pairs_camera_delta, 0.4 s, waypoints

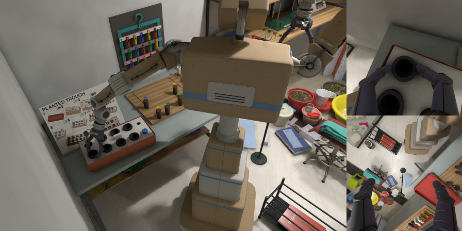R 602 -347 1252, 5 75 66, -95 -17 27, 126, tips 0 -74 146, 0 74 147. L -439 204 1384, -27 93 23, -82 -35 45, 52, tips 0 34 146, 0 -34 146. Base. Camera 1127, -5 -75 -66

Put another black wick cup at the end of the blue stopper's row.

R: position x=+0 y=+0 z=+0 | L: position x=+1 y=+0 z=+1 rotation rx=+0.0 ry=+0.6 rz=+0.1 grip=+17 thumb thumb_x=+0 thumb_y=+9 thumb_z=+0 index index_x=+0 index_y=-10 index_z=+0
